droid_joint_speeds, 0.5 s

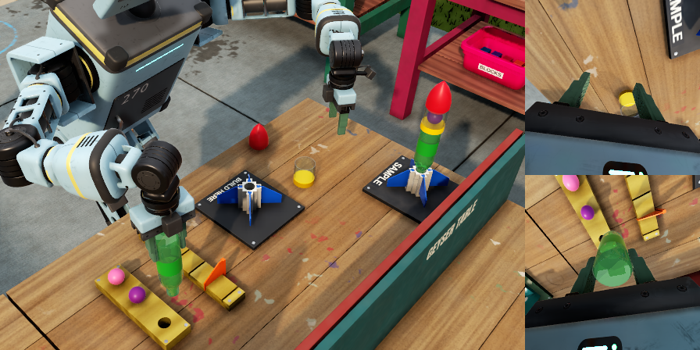R joints 131 52 -90 74 -85 102 -141, 578 -408 220, 0 0 -100, 29 96 0, 50. L joints 126 43 -96 90 96 -89 95, 562 256 133, 1 0 -100, 75 -66 1, 70. Torso joints 391. Base. Camera 1185 -928 1105, -44 60 -66, 80 61 2

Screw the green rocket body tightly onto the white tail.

[-0.02, -0.21, 0.07, 0.48, 0.13, -0.03, -0.02, 0.56, -0.01, 0.00, 0.00, 0.00, 0.00, 0.00, 0.00, 0.36, 0.002, 0.000, 0.000, 0.000]
